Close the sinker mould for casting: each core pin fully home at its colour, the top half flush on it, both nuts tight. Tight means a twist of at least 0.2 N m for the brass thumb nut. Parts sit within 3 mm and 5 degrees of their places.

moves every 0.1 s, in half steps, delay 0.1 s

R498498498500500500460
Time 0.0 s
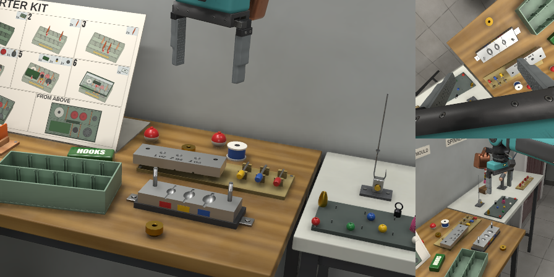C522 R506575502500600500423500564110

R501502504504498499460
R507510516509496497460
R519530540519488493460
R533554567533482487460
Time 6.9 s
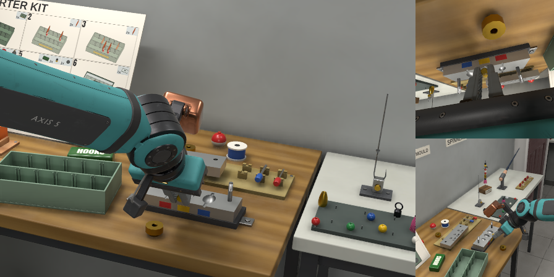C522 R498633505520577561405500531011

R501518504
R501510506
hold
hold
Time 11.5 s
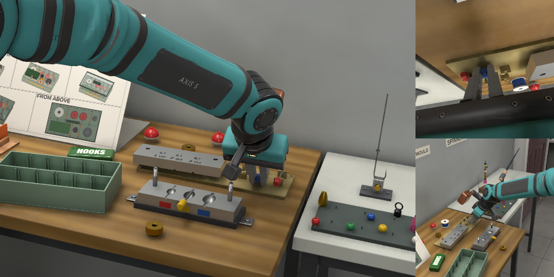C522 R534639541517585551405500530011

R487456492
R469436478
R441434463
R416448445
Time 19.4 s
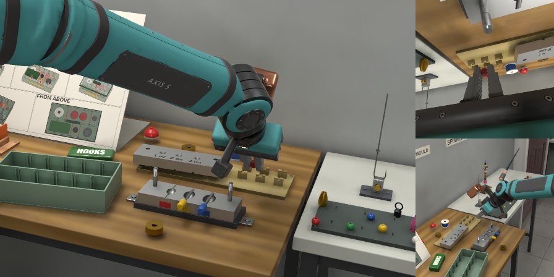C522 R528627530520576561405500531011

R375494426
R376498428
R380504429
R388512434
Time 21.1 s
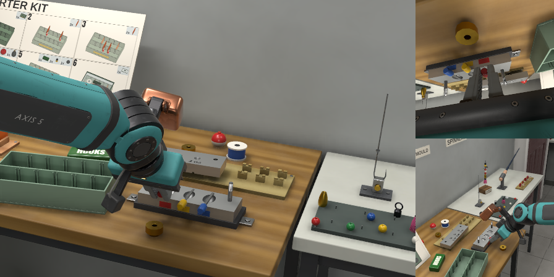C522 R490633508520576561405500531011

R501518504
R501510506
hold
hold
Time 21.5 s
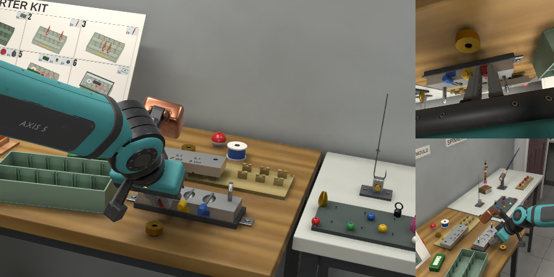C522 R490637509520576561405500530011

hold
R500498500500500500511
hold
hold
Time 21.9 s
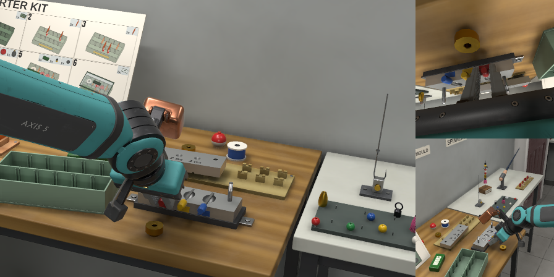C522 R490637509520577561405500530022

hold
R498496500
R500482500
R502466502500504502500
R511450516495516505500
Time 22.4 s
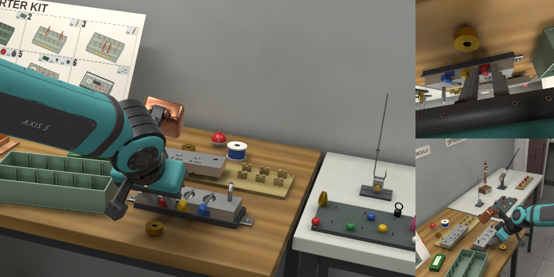C522 R490635509520577561405500530022

R519442532490532510500
R530452548485546514500
R535466557483556513500
R540480564483564513500
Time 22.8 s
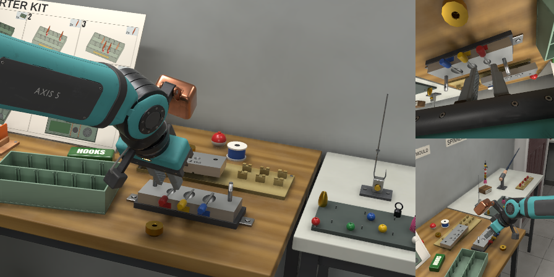C522 R494628515525582551413497549022

R539490568486570510500
R536494571486576508500
R530496574489580504500
R523496577490582500540
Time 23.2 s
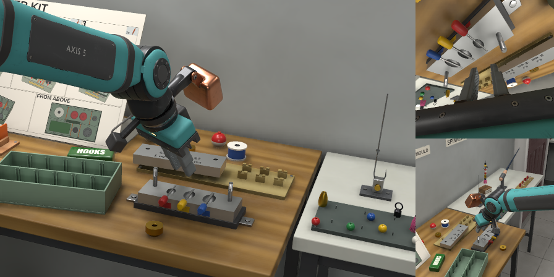C522 R500627526537587532437498578022

R513496579493582495540
R502496582496582489540
R492496582499582484526
R484496582499582480500
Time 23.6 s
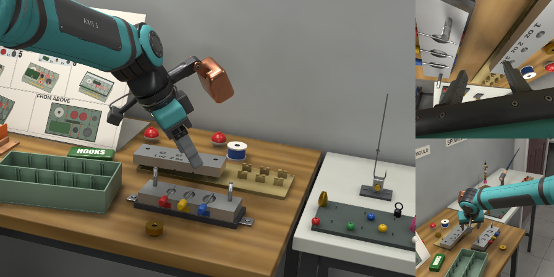C522 R501627539549586510476502597072

R480496580502580476500
R479496574504572476500
R482500558504556478500
R487504538503538484500
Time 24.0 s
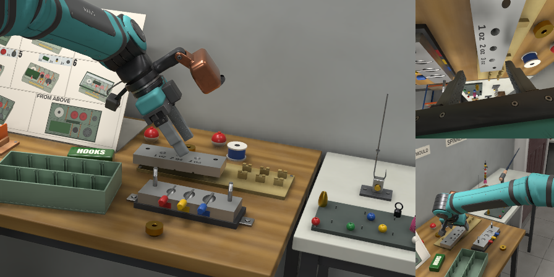C522 R499627549558581491512502599072

R492504521
hold
hold
hold
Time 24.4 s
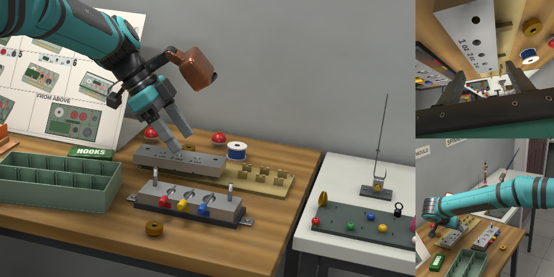C522 R497627553561578485524500597072

R500498498
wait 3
R503498496
hold
hold
R501496496
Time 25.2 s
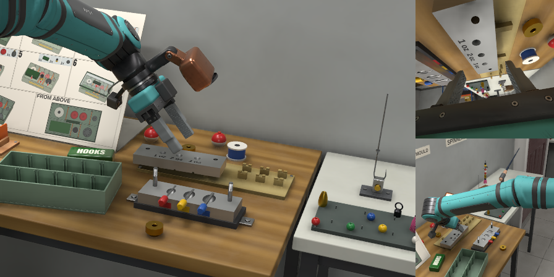C522 R498628553561578485524500597072

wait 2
R501506496
R500514498
R498526498
R498532498502502500500
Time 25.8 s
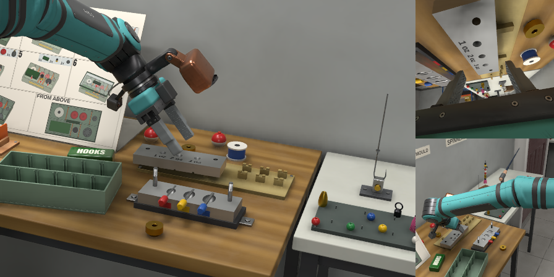C522 R498629553561578485524500597072

R498532498
R501528496
R501520496
R501512496
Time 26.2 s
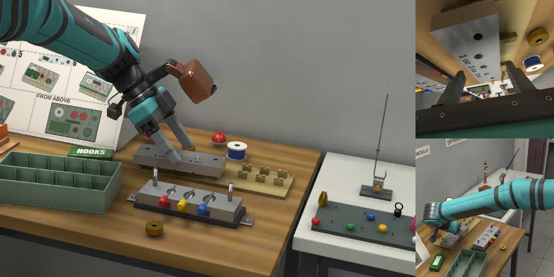C522 R497634553561578485525500597072

hold
hold
hold
R500498498500500500460
R500498498500500500460
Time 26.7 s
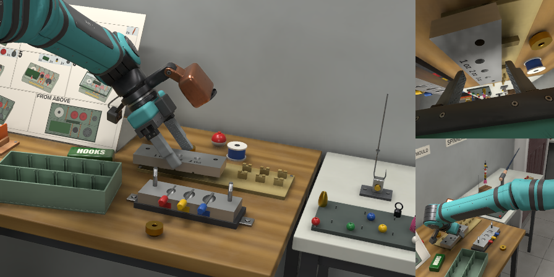C522 R497635553561578485525500597072

R500498498500500500460
R500496498500500500490
R500490498500500500490
R500476498500500500490
R500450488
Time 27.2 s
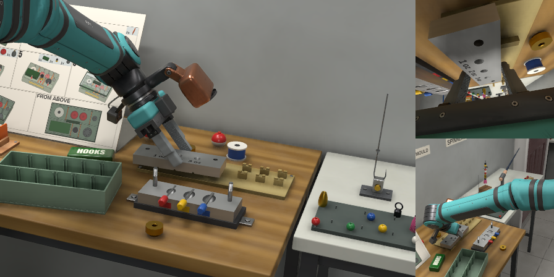C522 R498635553561578484525500597055

R503422470
R506408442500502498500
R513416413500504498500
R516438387500506498500
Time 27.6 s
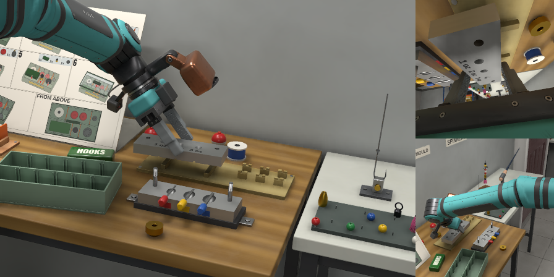C522 R498625548561578484525500597055

R520462372500506500500
R519480365500506500500
R519490365500506500500
R517498381
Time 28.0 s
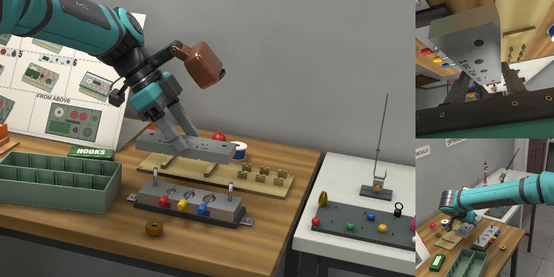C522 R501620529560578482528500596055

R512502407500504500500
R509504439
R504502466
hold
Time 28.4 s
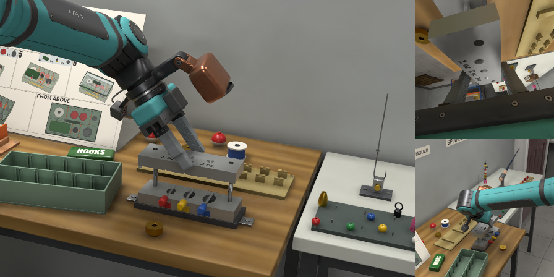C522 R503620515560578481530499595055

hold
hold
hold
R498502500
R498508500
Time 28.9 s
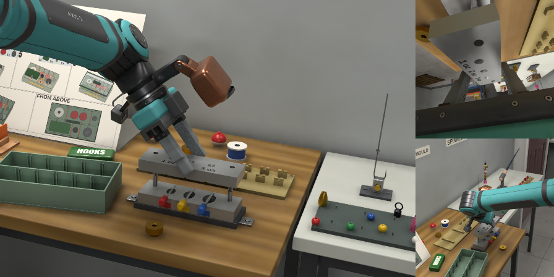C522 R503621514560578481530500595055

R498516500
R498518500
R498520498
R500520498
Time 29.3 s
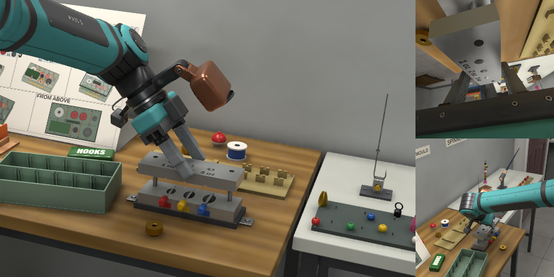C522 R503624515560578481530500595055

R500518498
R500516498
R498510498
hold
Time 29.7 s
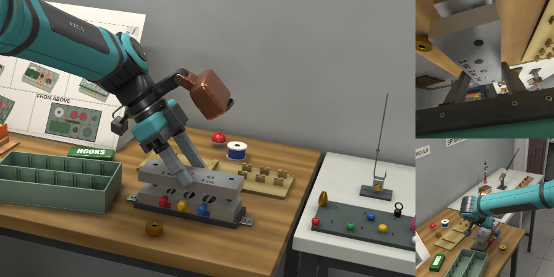C522 R503627515560578481530500595055

R498500498
hold
hold
hold
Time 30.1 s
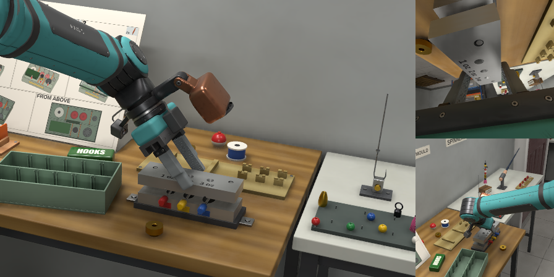C522 R503628515560578481530500595055

R498502500
R500508500
R500514500
R500516498500502500500
R498514498
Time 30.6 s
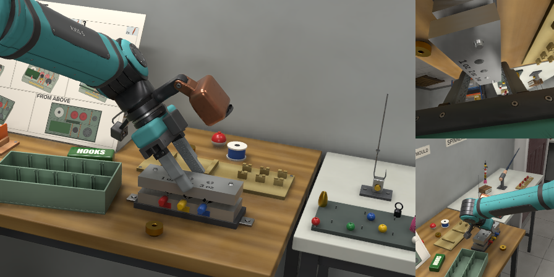C522 R503630515560578481530500595055

R498510498
hold
R498500500
hold
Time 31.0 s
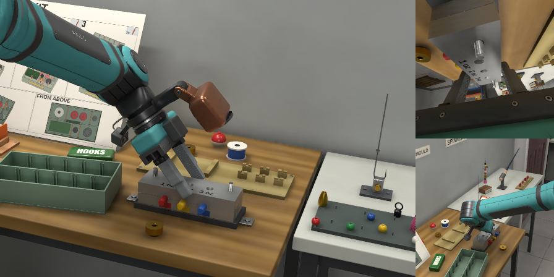C522 R503632515560578481531500595055

hold
R500498498
hold
hold
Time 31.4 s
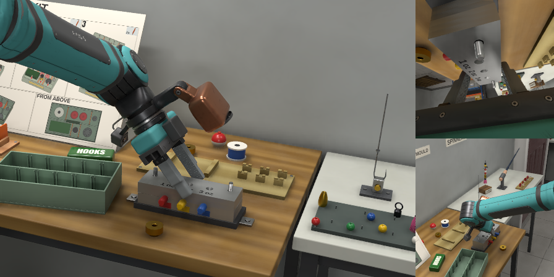C522 R503632515560578481531500595055

hold
hold
R500500498500500500513
hold
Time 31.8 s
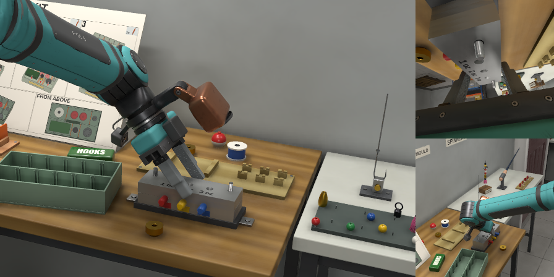C522 R503632515560578481531500595056

hold
hold
R498490498
R498476498502498500500
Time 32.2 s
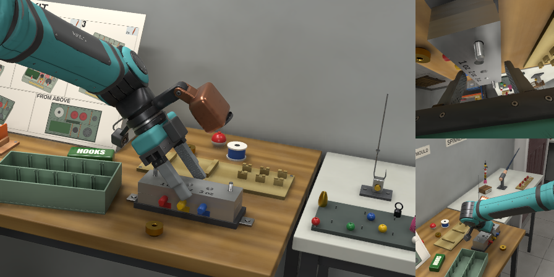C522 R503632515560578481531500595068

R493464491501488504500
R485458479498470512500
R476462465497444520500
R466474451498420524500
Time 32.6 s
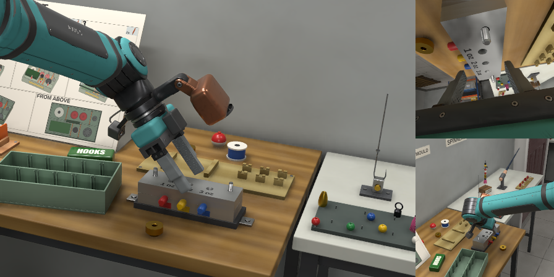C522 R502627513558581487519502598068

R459486442498404522474
R456494440501398518500
R455496442504400511500
R459498446508404503500
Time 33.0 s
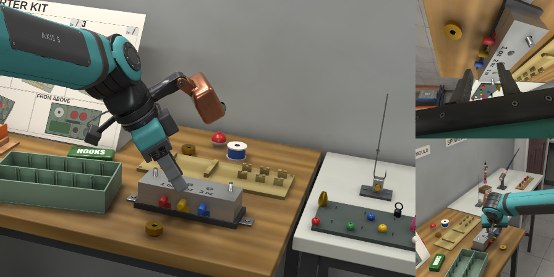C522 R495626504548587514468502595042

R460496448509410497500
R464504451512416492500
R465518453512424488500
R470534460513434486500
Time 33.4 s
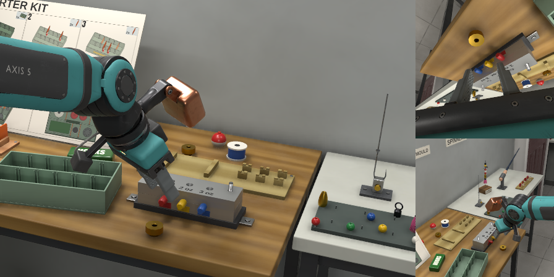C522 R490626496537585539429499570042

R479542470510452490500
R487542482505472493500
R493528491503486496500
hold
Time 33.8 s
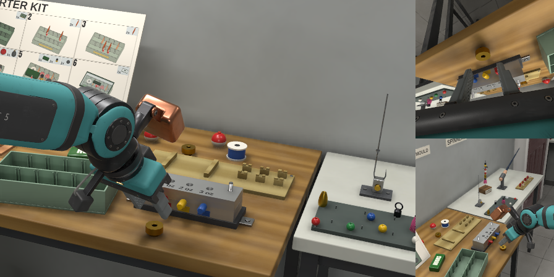C522 R487633493532581549416500554042

hold
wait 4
R498500500
R498500502
hold
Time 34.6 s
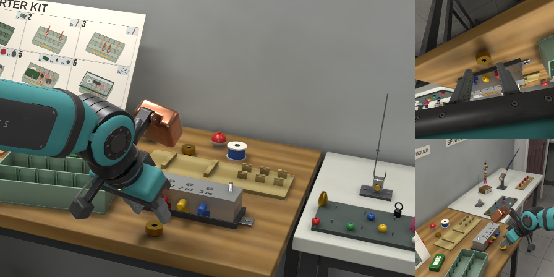C522 R487634493531581550415500553042

hold
hold
R502506502
R505514507
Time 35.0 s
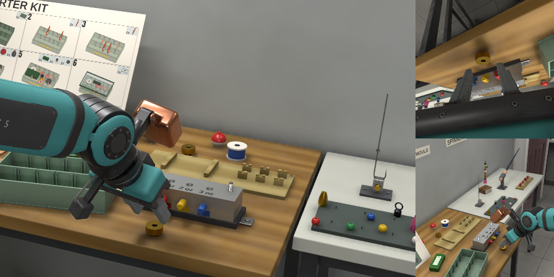C522 R487634493531581550415500553042

R507526509500502500500
R508532512
R507532509
R505528505
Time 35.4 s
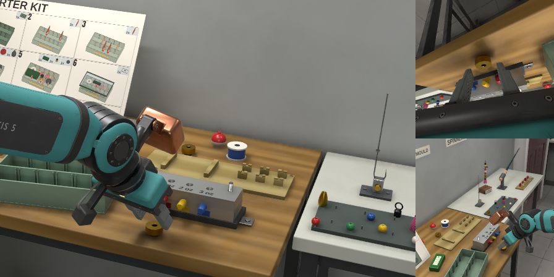C522 R488639495532581549416500554042

R502520502
R500514500500500500460
R498506500500500500460
R498502498500500500470
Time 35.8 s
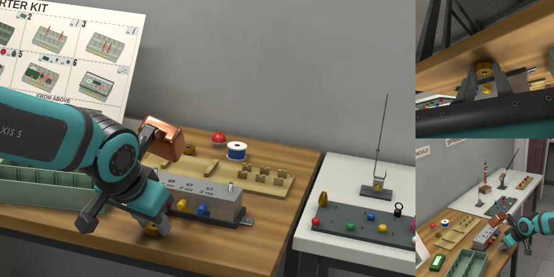C522 R488641495532581549416500554028

hold
R498498498
R498486498
R498464500
R498426510500496500500
R497396528500490500500
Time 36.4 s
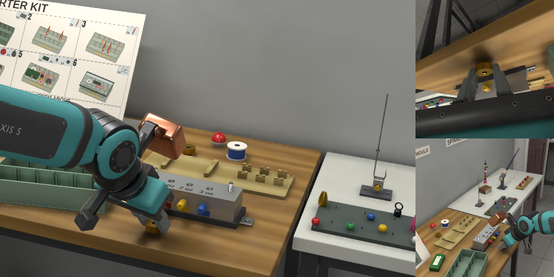C522 R488637496531581549416500554028

R493394562500480500500
R492412596500468500500
R489444622500460500500
R487470632502456500500
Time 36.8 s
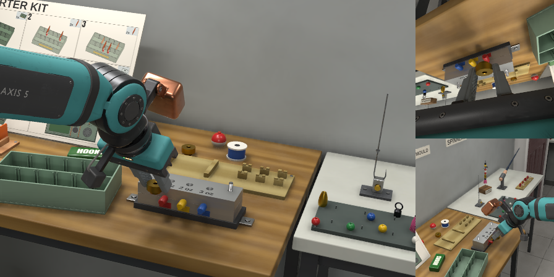C522 R488624505526581552410501544028

R488488614502462500500
R491494586504470501500
R493496550
hold
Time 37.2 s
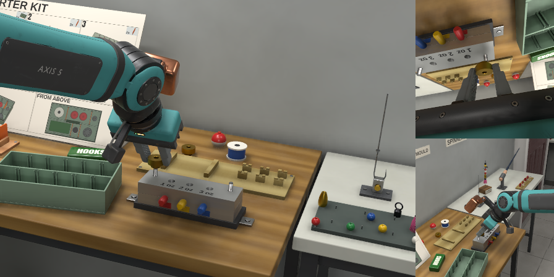C522 R486622523515581557403500525028

hold
hold
hold
R500506500500498500500
R500512500498498500500
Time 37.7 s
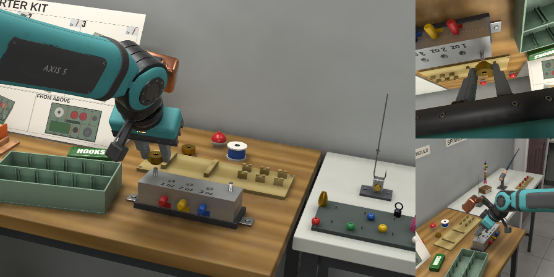C522 R486622524514581557403500524028

R500518500
R500520500
R498520500
R498518500
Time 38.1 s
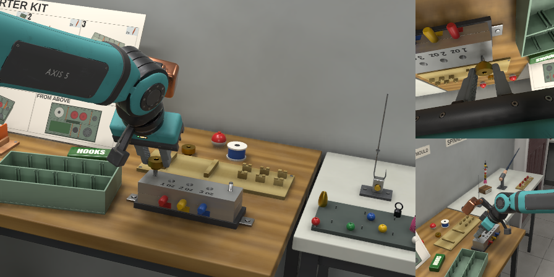C522 R486625524513581557403500523028

hold
hold
hold
R500498500
